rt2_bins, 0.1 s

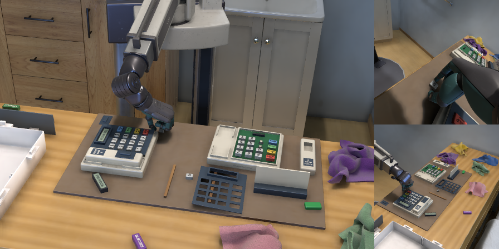R 467 -63 25, -20 0 -98, 1 100 0, 12, tips 15 26 122, 15 70 123, 6 36 86, -8 31 78, -18 32 70. Base. Camera 1986 -190 1025, -83 12 -54, 12 99 3

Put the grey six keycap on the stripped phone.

0 128 128 128 128 129 128 224 128 128 128 128 126 128 128 128 128 128 128 128 128 128 128 128 128 128
